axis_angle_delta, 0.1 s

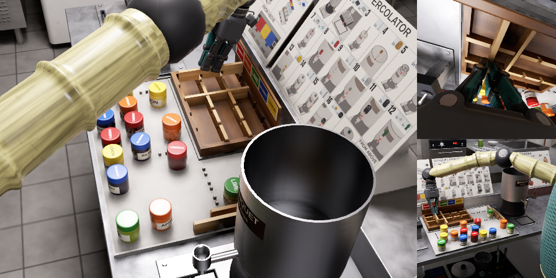R 883 158 93, -32 12 -94, -36 -93 0, 7. Camera 232 -666 842, 45 56 -69, 80 -60 2

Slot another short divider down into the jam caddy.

position: 0.0 0.0 -0.2; gripper: 0.0
